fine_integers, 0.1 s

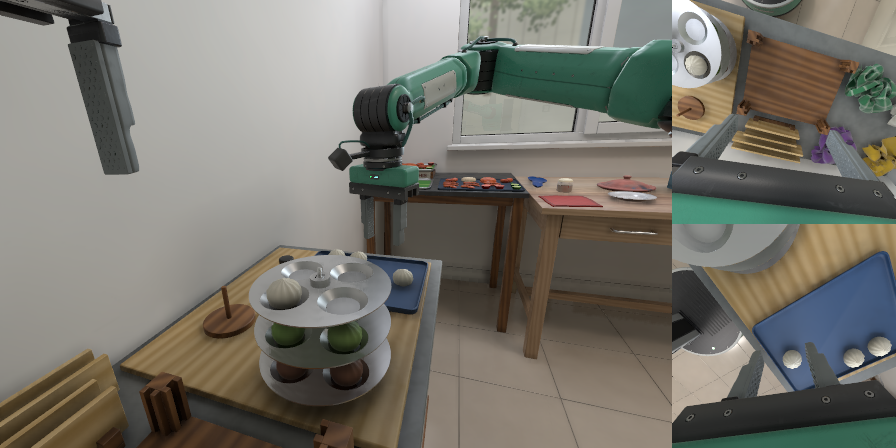R 519 -222 970, 0 0 -100, 90 -44 0, 52. L 639 205 1152, 0 0 -100, 0 100 0, 110. Base. Camera 449 302 1164, 27 -91 -31, -96 -27 -5
51864,-22221,97009,-26609,-16651,35,5185,63853,20462,115173,19,-31393,-8,11000,0,0,0

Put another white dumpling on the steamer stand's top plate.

50231,-26378,94831,-26628,-16650,103,5185,63848,20439,115181,20,-31407,-19,11000,6,7,1
